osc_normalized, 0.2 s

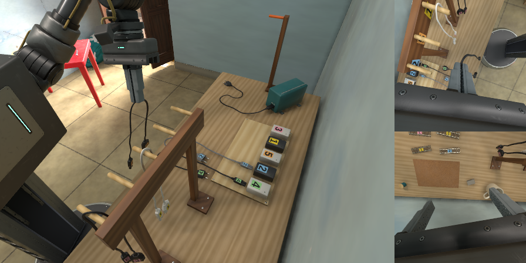R 513 -320 397, 0 0 -100, 0 100 0, 110. L 439 141 378, 9 -36 -93, -97 16 -16, 3. Camera 667 -227 688, -17 67 -72, 98 21 -3

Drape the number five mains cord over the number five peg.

[0.000, 0.000, 0.000, 0.000, 0.000, 0.000, -1.00, 0.225, -0.137, -0.024, -0.006, -0.012, -0.117, 0.99]
